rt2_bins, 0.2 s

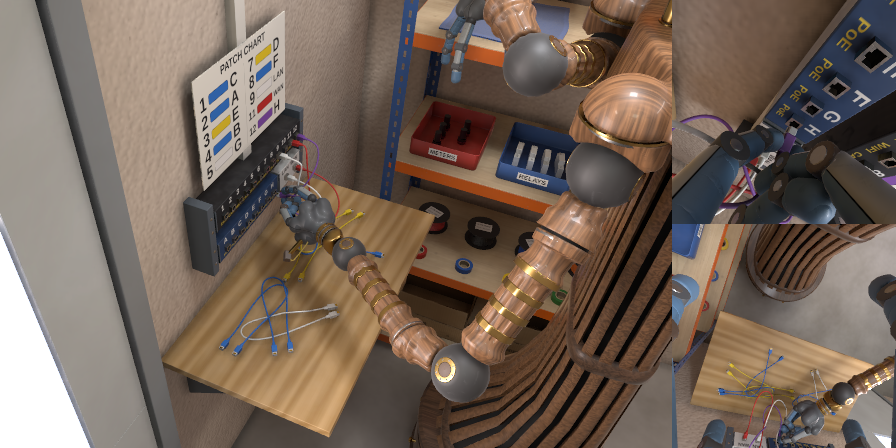R 355 -165 592, -19 15 -97, 43 90 5, 195, tips 0 -110 179, 109 0 179, 0 109 179, -109 0 179. L 768 50 213, 82 -57 -8, 58 79 19, 0, tips 0 -21 149, 12 -2 181, 0 24 105, -14 0 181. Base. Camera 266 1226 1254, 22 -72 -66, -94 -34 5

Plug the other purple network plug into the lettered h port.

0 128 128 128 128 128 128 0 128 128 128 128 128 128 128 128 128 128 128 128 130 128 128 132 126 128 255 128 128 128 128 128 128 128 128 128 128 128 128 128 128 128
